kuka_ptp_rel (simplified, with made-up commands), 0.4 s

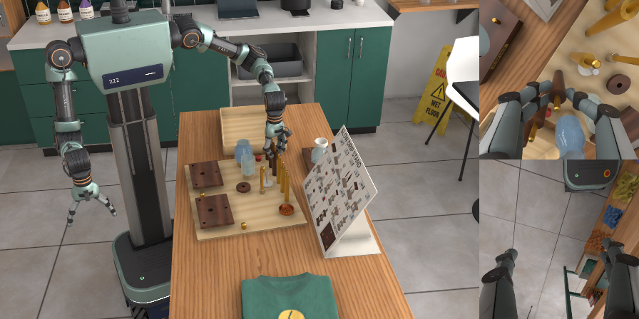R joints 10 8 104 8 -114 -88, 457 -274 116, 0 0 -100, 0 100 0, 126, tips 0 -75 146, 12 74 147, -12 74 147. L joints -13 60 106 58 -85 124, 374 464 117, 0 0 -100, 34 -94 0, 19, tips 0 18 145, 12 -18 146, -12 -18 146. Torso joints 809. Base. Camera 1926 -301 1230, -78 31 -55, 39 92 -4

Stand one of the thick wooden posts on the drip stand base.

L: PTP_REL {A1 -0.13, A2 0.04, A3 0.01, A4 0.01, A5 0.12, A6 0.02}
L: GRIP(0.2)
L: SET_thumb({thumb_x 0.0, thumb_y -9.2, thumb_z -4.5})
L: SET_index({index_x 0.0, index_y 7.5, index_z -2.9})
L: SET_middle({middle_x 0.0, middle_y 7.3, middle_z -2.1})
